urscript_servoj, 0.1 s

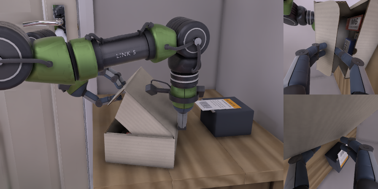R joints -7 28 70 4 -95 -66, 668 -56 87, 23 67 -71, 20 68 71, 50, tips 0 -35 145, 12 32 147, -12 33 147. L joints -28 -15 116 -1 -62 2, 511 -6 140, 88 -44 -19, -17 8 -98, 18, tips 0 16 146, 12 -18 147, -12 -20 147. Torso joints 593. Base. Camera 404 -716 377, 22 92 -33, 97 -24 0
servoj([-0.1139, 0.4920, 1.2266, 0.0704, -1.6637, -1.1460]) # right
rq_move(153) # right
set_thumb([0.000, -0.035, 0.145]) # right
set_index([0.012, 0.032, 0.147]) # right
set_middle([-0.012, 0.033, 0.147]) # right
servoj([-0.4967, -0.2686, 2.0328, -0.0156, -1.0809, 0.0370]) # left
rq_move(218) # left
set_thumb([0.000, 0.016, 0.146]) # left
set_index([0.012, -0.018, 0.147]) # left
set_middle([-0.012, -0.020, 0.147]) # left
set_torso([0.593])
set_base([0.000, 0.000, 0.0000])

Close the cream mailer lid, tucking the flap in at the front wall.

servoj([-0.1235, 0.4595, 1.2803, 0.0476, -1.6276, -1.2135]) # right
rq_move(156) # right
set_thumb([0.000, -0.033, 0.145]) # right
servoj([-0.5071, -0.1949, 2.0480, -0.0229, -1.3620, 0.0670]) # left
rq_move(201) # left
set_thumb([0.000, 0.024, 0.144]) # left
set_index([0.012, -0.025, 0.146]) # left
set_middle([-0.012, -0.022, 0.146]) # left
